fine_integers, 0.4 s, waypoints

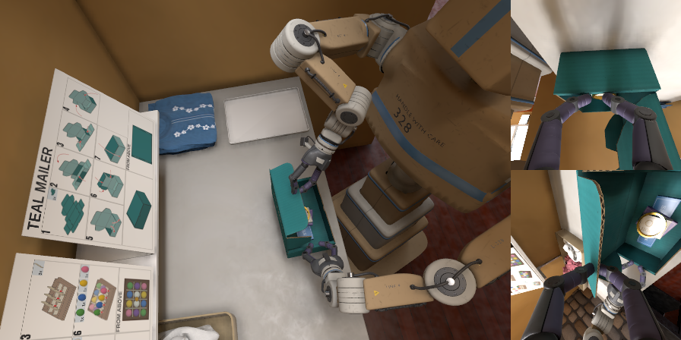R 409 -98 1073, 69 19 -70, -72 26 -64, 0, tips 0 -8 144, 0 5 145. L 418 35 896, -24 -68 -70, 94 -34 1, 15, tips 0 18 145, 0 -14 144. Base. Camera 643 197 1942, -17 -43 -89, -85 52 -9
40900,-9783,107282,-15142,18397,-4145,0,0,-827,14418,0,473,14533,41779,3512,89639,20839,14505,-8689,1548,0,1793,14458,0,-1414,14383,0,0,0

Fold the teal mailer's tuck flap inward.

40905,-9841,106911,-15141,18485,-4166,0,0,1743,12861,0,-3351,11686,41709,3794,89061,20911,14594,-8655,2357,0,2033,14549,0,-1927,14594,4,5,2
